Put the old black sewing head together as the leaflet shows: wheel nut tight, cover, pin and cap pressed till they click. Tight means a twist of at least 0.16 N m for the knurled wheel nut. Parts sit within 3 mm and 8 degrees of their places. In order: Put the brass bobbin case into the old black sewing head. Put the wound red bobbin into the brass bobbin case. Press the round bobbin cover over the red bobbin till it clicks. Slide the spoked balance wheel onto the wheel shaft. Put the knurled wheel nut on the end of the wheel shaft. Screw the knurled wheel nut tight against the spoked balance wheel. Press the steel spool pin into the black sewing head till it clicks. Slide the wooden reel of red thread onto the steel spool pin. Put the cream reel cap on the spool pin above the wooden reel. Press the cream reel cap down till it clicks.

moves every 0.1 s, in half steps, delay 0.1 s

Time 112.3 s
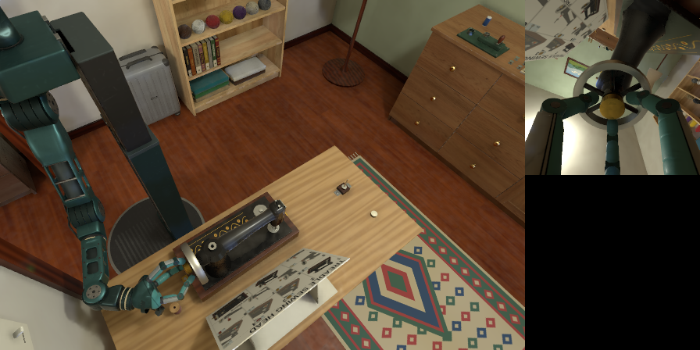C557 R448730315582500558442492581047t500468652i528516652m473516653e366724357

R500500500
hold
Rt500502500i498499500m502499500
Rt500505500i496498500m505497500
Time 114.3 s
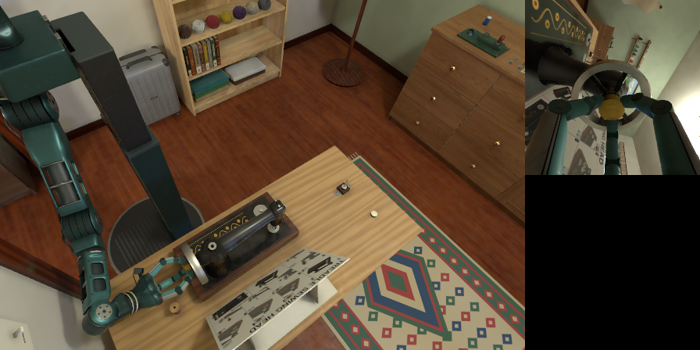C557 R449730315582499558517404475030t500476651i519511651m480512651e378704336

R496504499541498530500
R494504499533498524500
hold
R494504499505500505500
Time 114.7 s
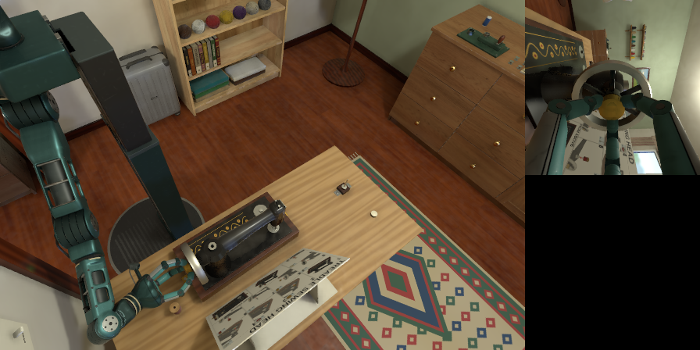C557 R449730315582500558533418453030t500476651i519511651m480512651e382692329

hold
Rm528482482
hold
Rt500513495i484491492m517490492
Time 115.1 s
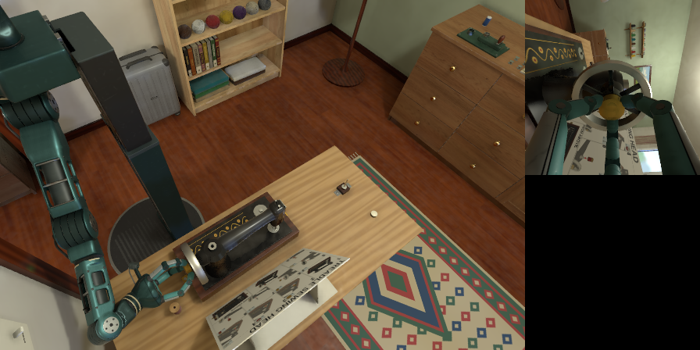C557 R449730315582500557534419452030t500476651i519511651m480512651e382693330

R494504499500498498500t500501500i498499500m502499500
R496504499493498495500t500499500i501500500m499500500
R496504501483500487500t500499499i501500499m499500499
R496502503467500476500t500499499i500500499m499501499
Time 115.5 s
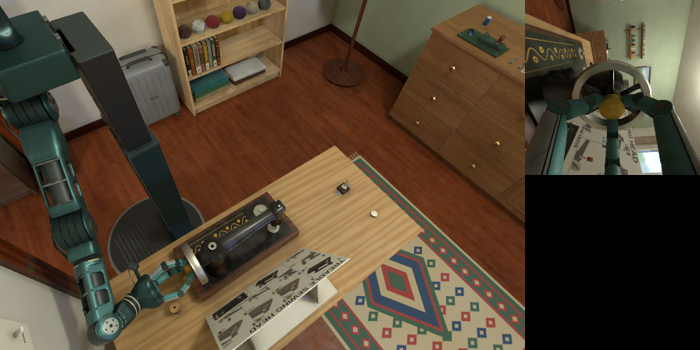C557 R449730315582501558533417455035t500474652i522513652m478513652e380696331

R496500503449500461500t500498500i500500499m498501500
R498500502435498452500t500497500i500500499m498501500
R500500502425498444500t500498500m498501500
R500500500416500438500
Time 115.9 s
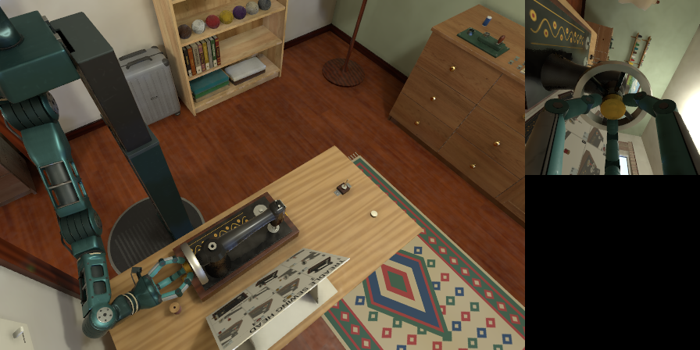C557 R448730315581501558507401491039t500472651i523513651m476514652e375710341

R500500500413500434500i502501500m499501500
R498500500411500437500t500498501i503502501m498501500
R498500502411502437500i503502501
R500500502413502434500t500498501
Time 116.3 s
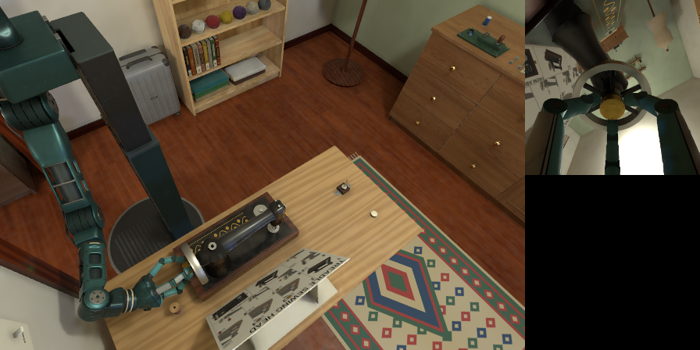C557 R448730315581501559464421550043t500470652i525515651m474515652e369721352

R500500500413500436500i502501501m499501501
R500502498416500438500
R500502498440502455500t500499500
R500502498471504479500
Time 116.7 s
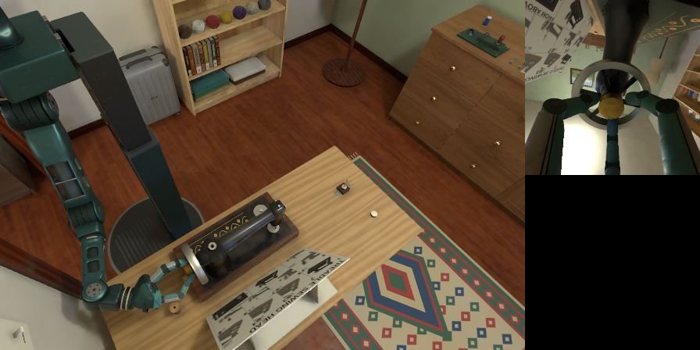C557 R448730315581500559442484580046t500469652i527516652m472516653e367724357

hold
R500500502500500500500
Rt500501500i499499500m502499500
Rt500504500i496498500m505497500
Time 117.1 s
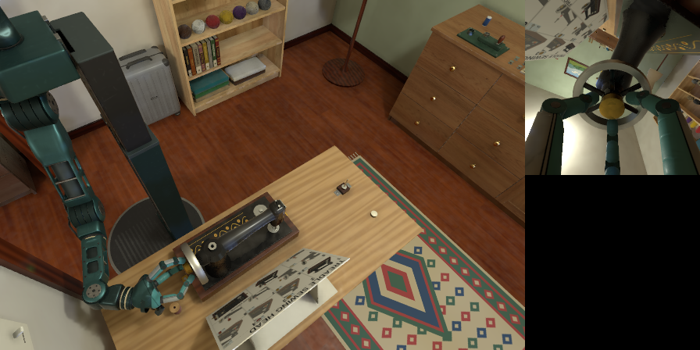C557 R448730315582500558443492581047t500468652i527516652m472516653e366724357

Rt500504500
R500500500502498502500t500504500i496497500m505497500
R498500500505500503500t500504500i496498500
R498500500512500508500t500507498i491495497m509495496
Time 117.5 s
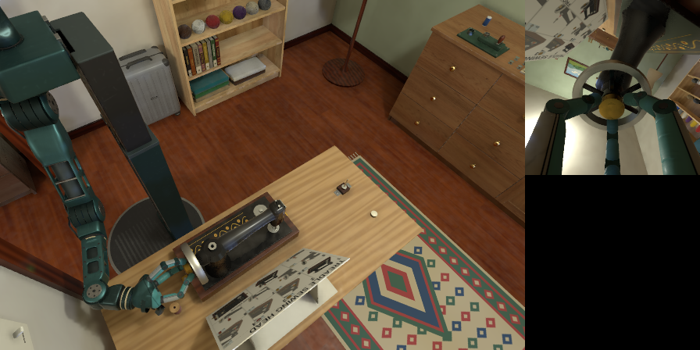C557 R448730315581500558442490581037t500473652i523513652m477513653e367724357

R500500500521500514500t500516494i481489490m521488489
R500500502543498532500t500518492i479488488m523487487
R498500500567498549500t500518492
R498500500584500560500t500516493i482490490m520488489
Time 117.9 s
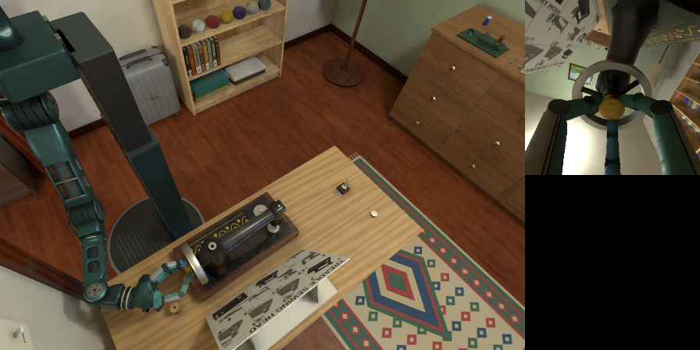C557 R449730315581500558446463575031t500475652i520511651m480512652e367723355

R498500500589500565500i481489489m521488488
R498500498589500565500t500517492i480488488m523487487
R498502498589498565500t500518491i479488488m523486486
R498502498589498565500t500518492
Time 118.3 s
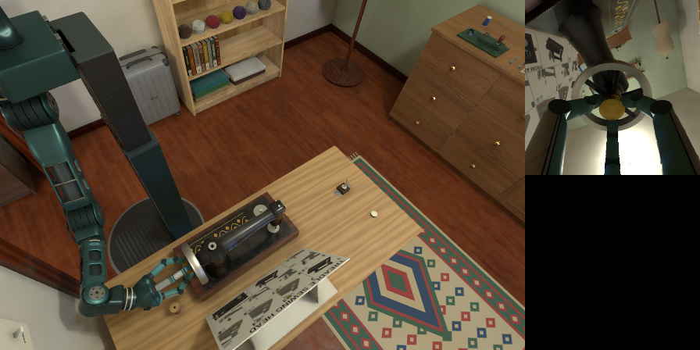C557 R449730315582500557476409533031t500475651i520511651m479512652e372716347

R498502498589498563500m524486486
R496502499576498554500t500518492i478487487
R496502499557498541500
R496502499543500532500
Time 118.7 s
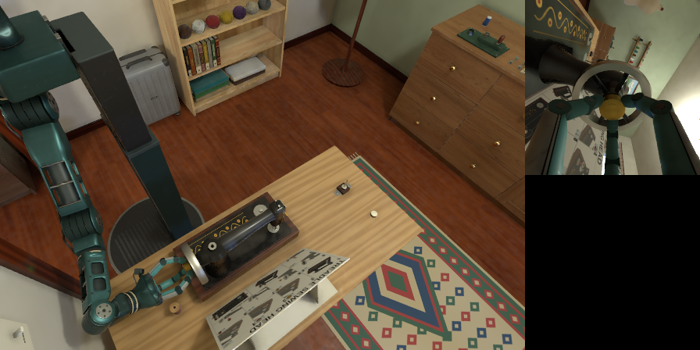C557 R449730315582500558516404477030t500476651i520511651m480512652e378704336

R496502499541500528500
R496502499535500523500
R496502499521498514500
hold
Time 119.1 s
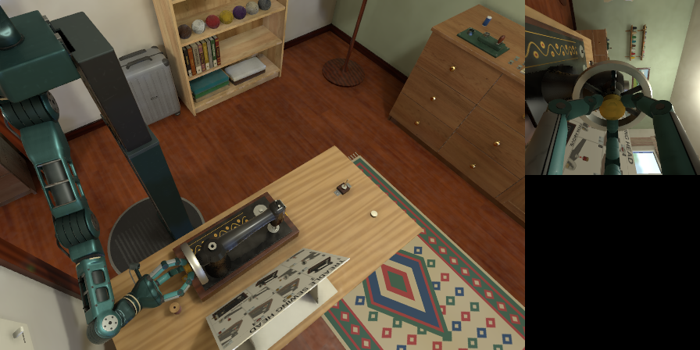C557 R449730315582500558533418453030t500476651i520511651m480512652e382692329

hold
hold
Rt500512495i485492493m516491492
R496502499497500496500t500503499i496498499m504498499
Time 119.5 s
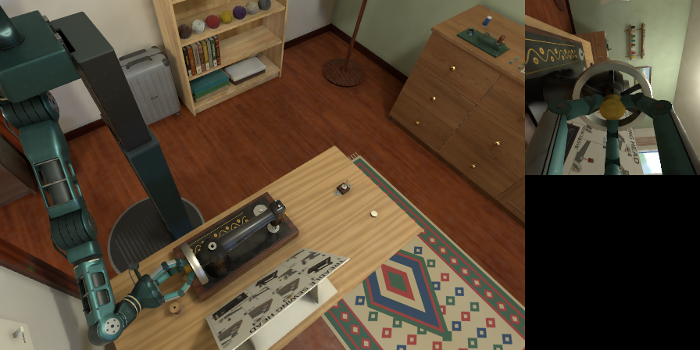C557 R449730315581500558534419452031t500476651i520511652m480512652e382691329

R496502501487500488500t500499500i501500500m499500500
R496502501474502481500t500499500
R498502500454500467500t500498499i501500499m499501499
R498500500440500455500t500497500i501500499m499501499
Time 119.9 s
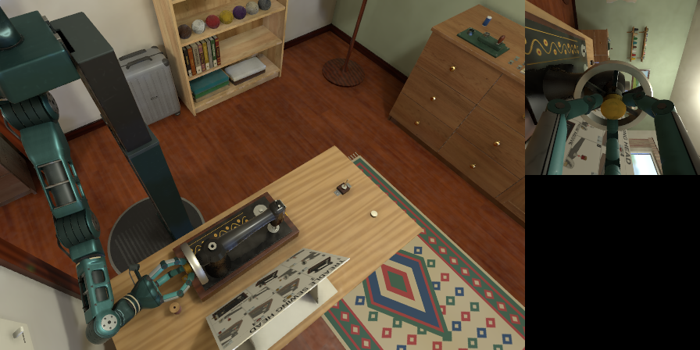C557 R448730315581501558524408468036t500474651i523513652m477513652e379702335

R500498500430500445500t500496500i504502499m496502499
R498500502420500439500t500496501i505503500m495503500
R500500502413500436500
R500498500411502437500t500498501i502501501m498501501
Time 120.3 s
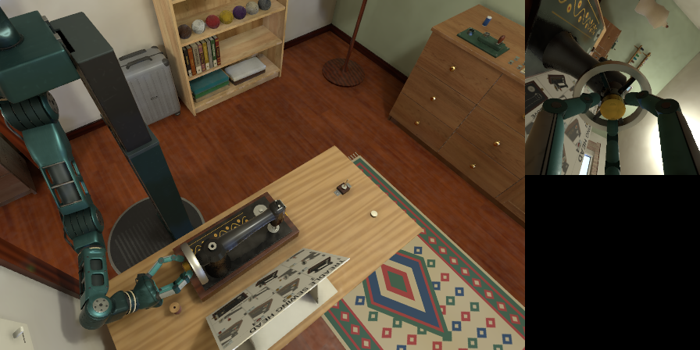C557 R448730315581500559483404523046t500469652i527516652m472516652e372715346

R500498500413502436500
R498500502413500434500
R498502502413500436500
R500502500414502438500
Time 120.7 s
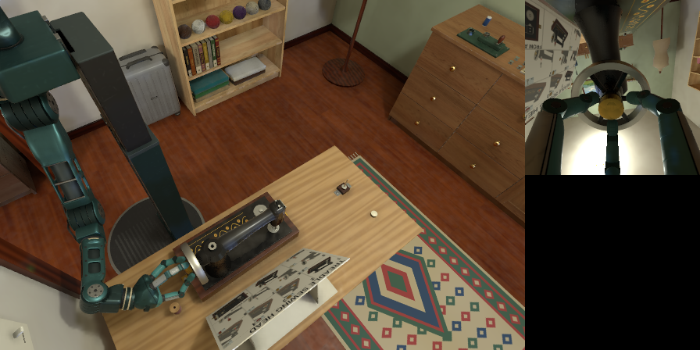C557 R448730315581500559448452571048t500468653i528516653m472516653e368723355

R500502498428502447500
R500502498459502470500
hold
hold
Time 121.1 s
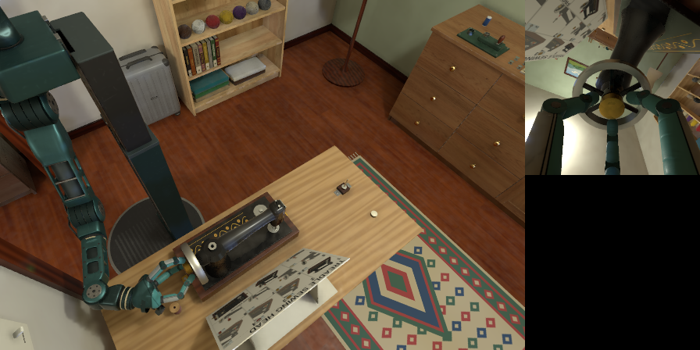C557 R448730315582500558442492581048t500468653i528516653m472516653e366724357

hold
Rt500505500i496498500m504498500
R500500500500500502500i495497500m505497500
R500500500502500502500t500505500m505497500
R500500500505500503500t500504500i496497500m505497500
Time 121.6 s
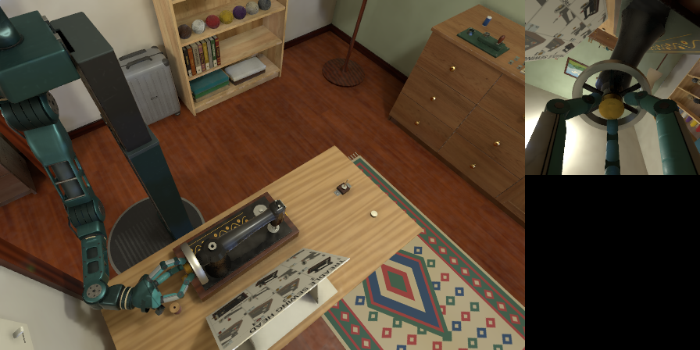C557 R448730315582500558442491581038t500473653i524514653m476514653e366724357

R500500500514500509500t500510496i488493495m512493495
R500500500526500519500t500519491i477487487m523487487
R498500502551498539500t500517492i481489489m520488488
R498500500574498554500i481489490m520488489
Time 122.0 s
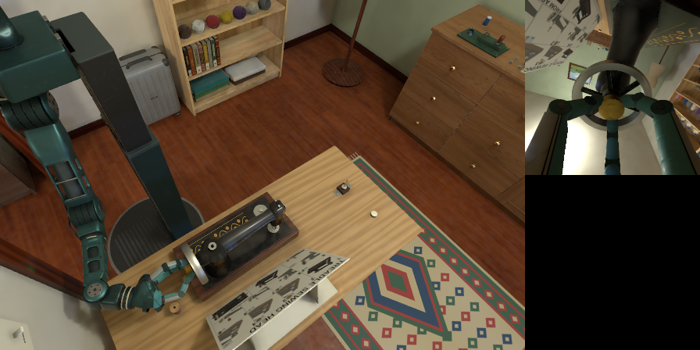C557 R449730315581500558445466577030t500476652i520511651m479512651e367724356

R498500498586500562500t500519491i479488488m522487487
R498500498589500565500i478487487m524486486
R498500498589500565500t500520491
R498500498589500565500i477487487
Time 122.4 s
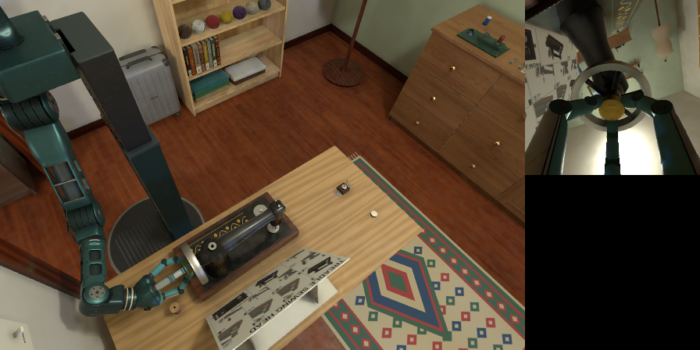C557 R449730315581499558474410536030t500477651i520511651m479512651e371718349

R497502496589500565500
R497502496587500564500
R498502498570500551500t500518491i478487487m523486486
R496502499553498538500
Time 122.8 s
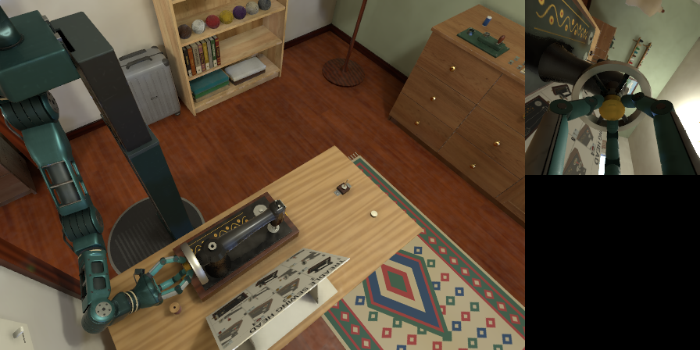C557 R449730315582500557515403479030t500477651i520512651m479512651e377706338

R495502497543498532500t500517492i479488488m522487487
R497504496541500530500
R496502499529500523500
R496502499515500511500
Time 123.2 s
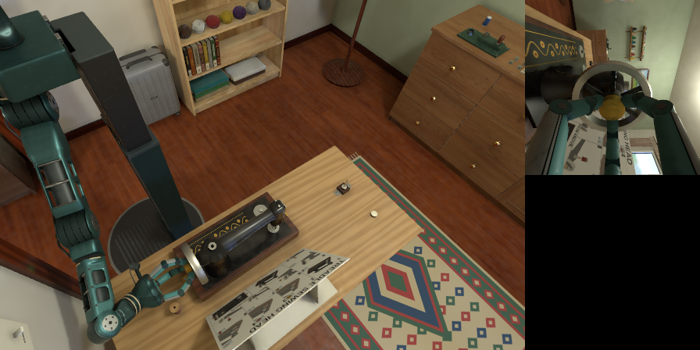C557 R449730315582500558533418454030t500477651i520512651m479512651e381694330

Ri478488488m523486487
hold
Ri479488488m522487487
Rt500508497i490494496m511493495
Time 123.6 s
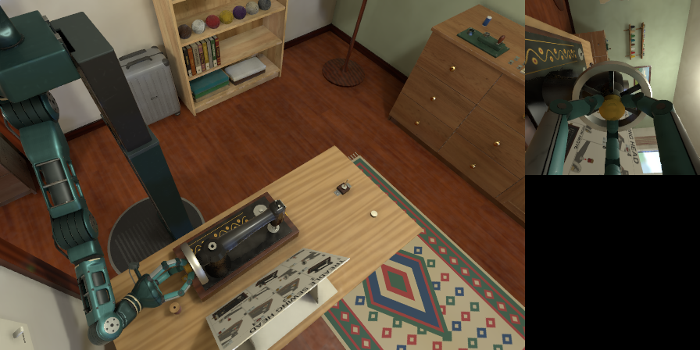C557 R449730315582500558534419452030t500477651i520512651m479512651e382693330

Rt500499500i500500501m501500500
R498504498491500494500i501500500m499500500
R498504498478500484500t500499500i501501500m499501500
R498502500462500473500t500499499i501500499m499501499
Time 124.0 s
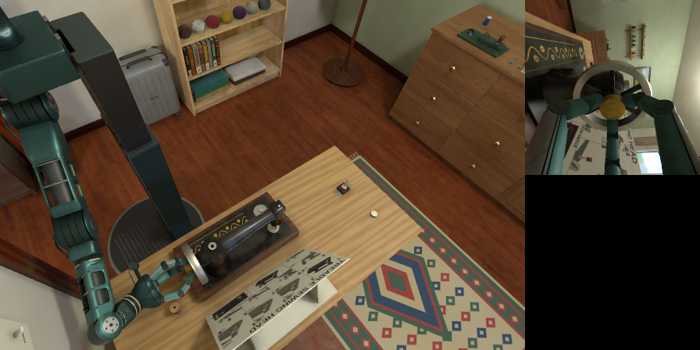C557 R449730315581500558530415458035t500475652i523513652m477513652e380697332

R498500500447500460500t500497500i501501499m498501499
R498498502435500450500t500495501i503502500m496502500
R500498502423500444500t500495501i505503501m496502501
R500500500416500440500i503502501
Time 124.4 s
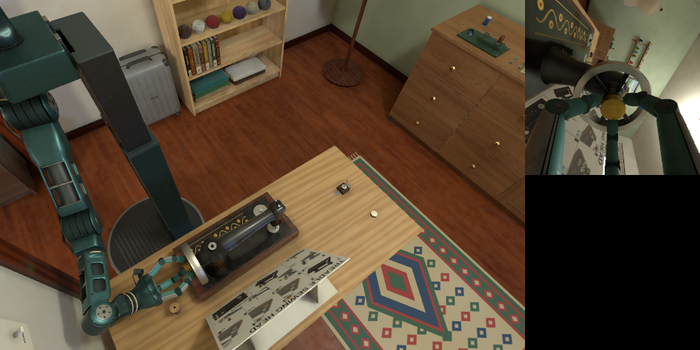C557 R448730315581500558500400501044t500470652i526515652m474515652e375711342

R500500500411500437500t500498500
R500500500411500435500
R498500502411500435500
R498500500413502434500
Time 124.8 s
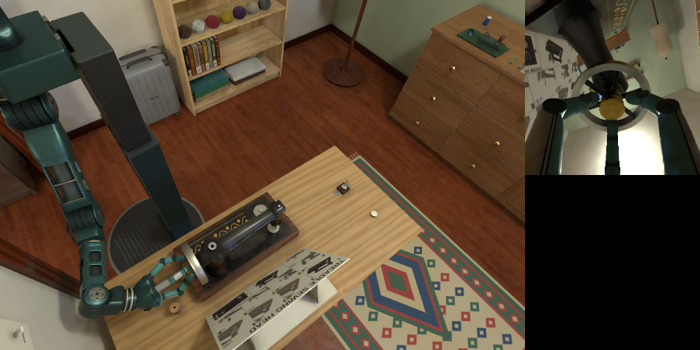C557 R448730315581500559458431558047t500468652i527516652m473516653e369721352

R500500500415502436500
R500502500419502441500
R500502498445502462500
R500502498478502484500
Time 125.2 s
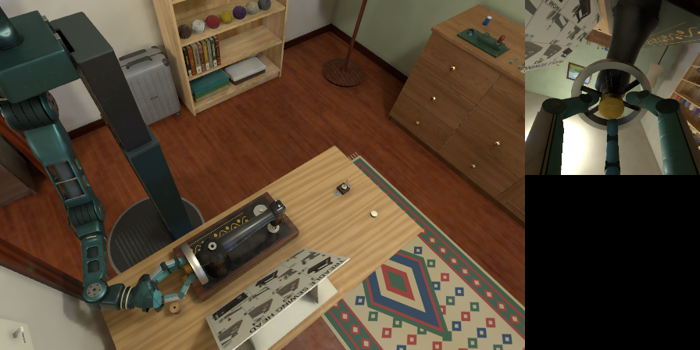C557 R448730315582500558443489581047t500468652i527516652m473516653e367724357

hold
hold
Rt500502500i498499500m502499500
R500500502502498502500t500505500i496498500m504497500
Ri496497500
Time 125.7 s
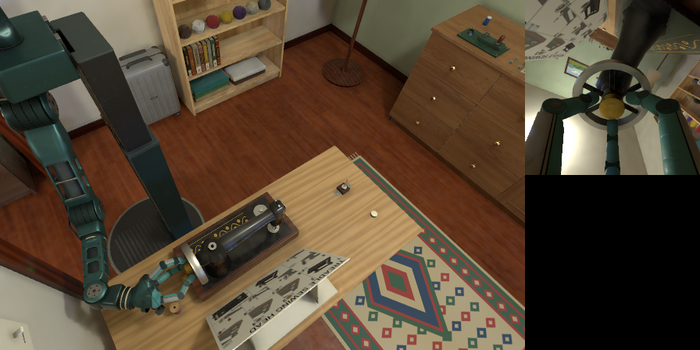C557 R448730315582500558443491581045t500469652i527515652m473515653e367724357

R500500500505500503500t500505500i496497500m505497500
R500500500512500510500t500504499i495497498m505497498
R500500500526500519500t500516493i481489490m520489490
R498500500551500539500t500522489i474485484m528484483
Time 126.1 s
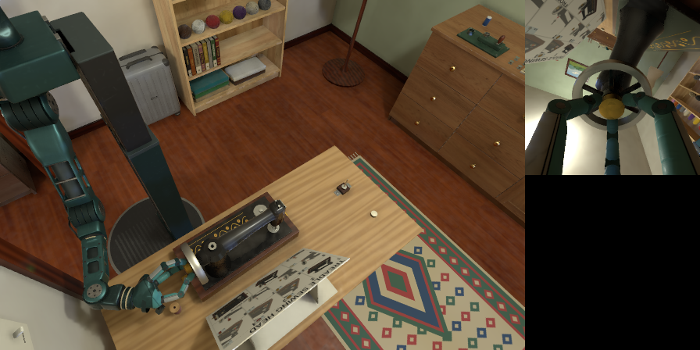C557 R449730315581500558443483580034t500474652i521512652m478513652e367724357

R498500500574500554500i476486486
R498502498587500564500t500523489i474485484m528484483
R498502498589500565500t500525487i472484481m530482480
R498502498589500565500t500526486i471483480m531482479
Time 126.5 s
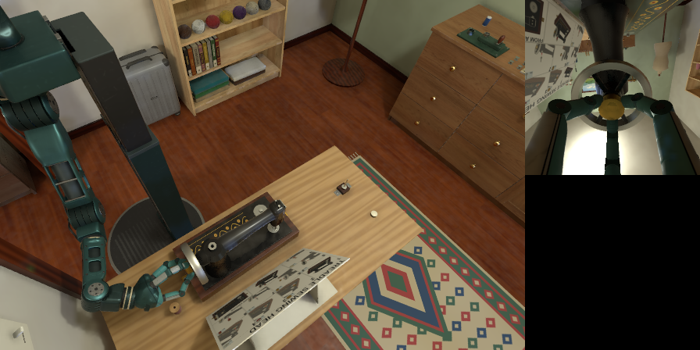C557 R449730315582499558460427555030t500476651i519511651m479512651e370720351

R496502499589498565500t500525487i471483481
R496502499589498565500i472484481
R496502499587498564500
R496502499570498551500
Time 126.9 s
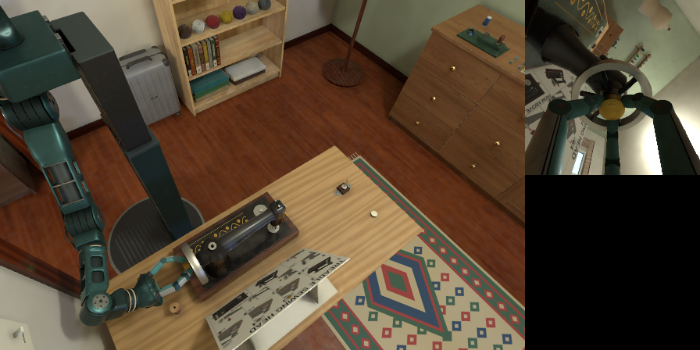C557 R449730315582499557501400497030t500476651i519511651m479512651e376709341

R494502499553496538500
R494502499543498532500t500524488m530482480
R496504499541498530500
R494502499531498522500
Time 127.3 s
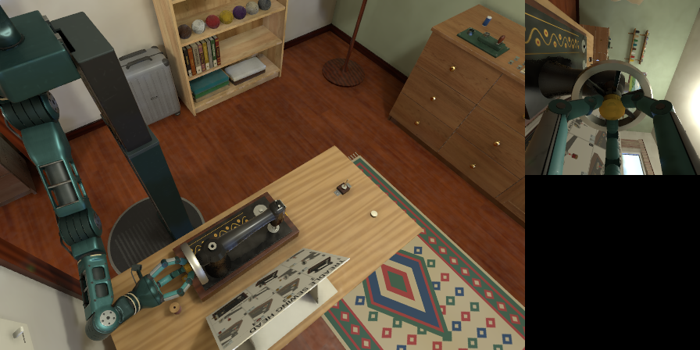C557 R449730315582500557528412461030t500477651i520511651m480512651e380698332

hold
Rt500523488i472484482m529483481
hold
Rt500521489i474485483m527484483
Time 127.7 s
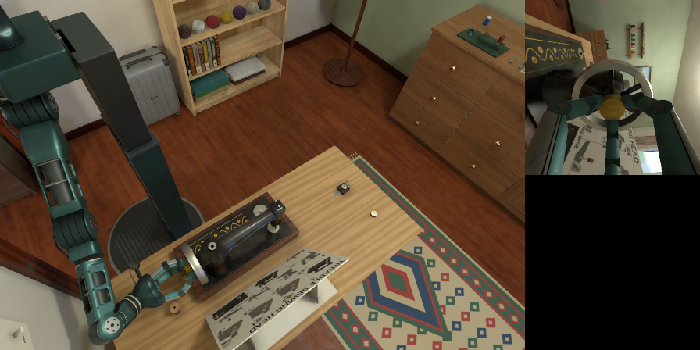C557 R449730315582500558534419452030t500476651i520511651m480512651e382693330

Rt500511496i487492494m514492494
Rt500499500i500500501m501500500
R494502501493500493500i501500500m499500500
R496502501481500486500t500499499i501500499m499500499
R498502500461498471500t500499499i501500499m499501499
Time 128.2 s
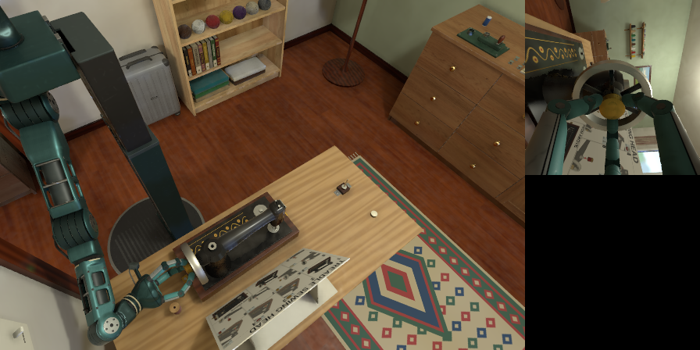C557 R449730315582500557532416455035t500475651i522513652m477513652e380698332

R498500500444498458500t500497500i501501499m499501499
R498500502433500451500t500497500m498501500
R498500502425500444500
R500498500416500440500
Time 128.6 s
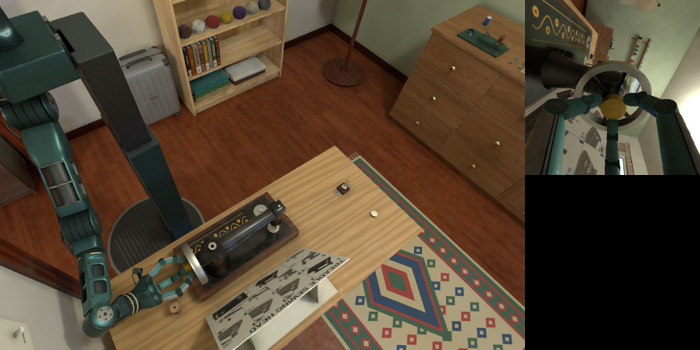C557 R449730315581500558505400494040t500472651i524514651m475514651e375711342

R500498500413500436500
R500500502411500435500i501501500m499501500
R498500502411500435500t500498501i503501501m498501501
R498500500411502437500
